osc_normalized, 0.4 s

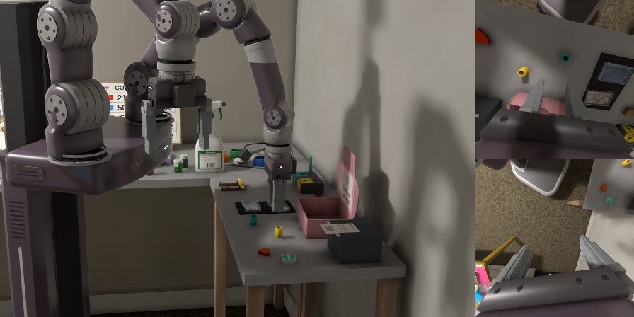R 309 -275 1006, -1 0 -100, 77 64 0, 94. L 422 125 768, 0 0 -100, -40 92 0, 42. Base. Camera 692 -1314 1288, -24 93 -27, 97 25 1

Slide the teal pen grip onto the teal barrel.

[-0.002, -0.001, 0.001, 0.000, 0.000, 0.000, -1.00, -0.268, -0.056, 0.022, 0.001, 0.000, -0.014, 0.11, 0.000, 0.000, 0.000]
